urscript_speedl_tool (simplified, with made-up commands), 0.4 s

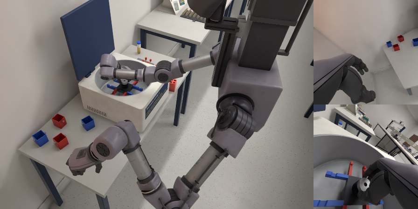R -159 1013 1193, 0 100 0, 77 0 63, 33, tips 16 22 124, 23 70 125, 5 71 125, -12 43 56, -28 40 51. L -208 784 459, 0 100 0, 98 0 -19, 55, tips 15 -12 124, 24 -82 125, 5 -82 125, -11 -40 66, -27 -37 59. Base. Camera 1183, 3 71 70, 100 -4 0

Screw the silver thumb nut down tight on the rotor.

right: speedl(in_tool([0.001, -0.002, -0.001, 0.00, 0.00, -0.39]), a=5)
right: rq_move(168)
right: set_thumb([-0.002, -0.022, 0.007])
right: set_index([0.000, 0.016, 0.003])
right: set_middle([0.000, 0.018, 0.005])
right: set_ring([0.000, 0.000, 0.000])
right: set_little([0.000, 0.000, 0.000])
left: speedl(in_tool([0.000, 0.000, 0.000, 0.00, 0.00, 0.00]), a=5)
left: rq_move(109)
left: set_thumb([0.000, 0.000, 0.000])
left: set_index([0.000, 0.000, 0.000])
left: set_middle([0.000, 0.000, 0.000])
left: set_ring([0.000, 0.000, 0.000])
left: set_little([0.000, 0.000, 0.000])
set_base([0.000, 0.000, 0.000])
